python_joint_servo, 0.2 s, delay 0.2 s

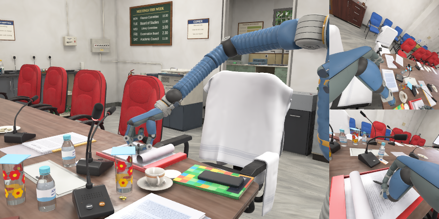R joints 107 106 38 89 36 10 -101, 455 -877 31, 29 13 -95, 74 -66 14, 0, tips 31 59 177, 33 86 179, 11 73 101, -18 69 90. L joints 127 40 50 114 73 12 -56, 673 -9 472, -7 -87 -49, -97 -5 23, 154, tips 26 17 196, 37 -167 199, 7 -168 200, -22 -169 194. Torso joints 326. Camera 1345 153 488, -71 -68 -19, -69 72 1
right.servo_j([1.860, 1.847, 0.668, 1.556, 0.627, 0.180, -1.767])
right.gripper.move(0.000)
right.move_thumb(0.031, 0.059, 0.177)
right.move_index(0.033, 0.086, 0.179)
right.move_middle(0.011, 0.073, 0.101)
right.move_ring(-0.018, 0.069, 0.090)
left.servo_j([2.224, 0.704, 0.865, 1.995, 1.280, 0.201, -0.975])
left.gripper.move(0.154)
left.move_thumb(0.026, 0.017, 0.196)
left.move_index(0.037, -0.167, 0.199)
left.move_middle(0.007, -0.168, 0.200)
left.move_ring(-0.022, -0.169, 0.194)
torso.move(0.326)

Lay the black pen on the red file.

right.servo_j([1.913, 1.847, 0.611, 1.541, 0.600, 0.174, -1.749])
right.move_thumb(0.032, 0.064, 0.175)
right.move_index(0.034, 0.082, 0.177)
right.move_ring(-0.018, 0.069, 0.091)
